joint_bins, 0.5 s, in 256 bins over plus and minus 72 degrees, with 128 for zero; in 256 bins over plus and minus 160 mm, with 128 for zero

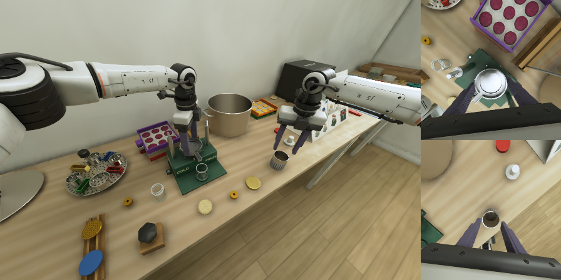R joints 97 44 -97 77 -85 89 -126, 549 -295 108, 0 0 -100, -36 -93 0, 58. L joints 104 11 -112 62 -68 81 -54, 567 78 114, -1 0 -100, 98 -19 -1, 91. Torso joints 403. Base. Head 0 41. Camera 154 0 499, 75 0 -66, 0 -100 0

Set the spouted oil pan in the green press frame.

128 128 128 128 128 128 128 116 125 128 127 128 127 126 128 171 128 128 128 128 128 128
